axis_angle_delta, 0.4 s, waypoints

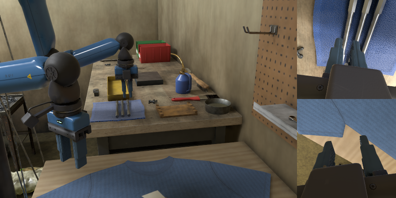R 592 -109 92, -2 0 -100, 100 -4 -2, 44. L 380 399 74, 0 0 -100, -78 -62 0, 15. Base. Camera 1074 -505 450, -51 79 -33, 84 54 -3

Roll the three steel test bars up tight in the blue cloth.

right position: 0.0 0.0 0.0
left position: 0.0 0.0 0.0; rotation: 0.24 -0.34 -0.91 0.1
base: -0.3 0.9 4.7
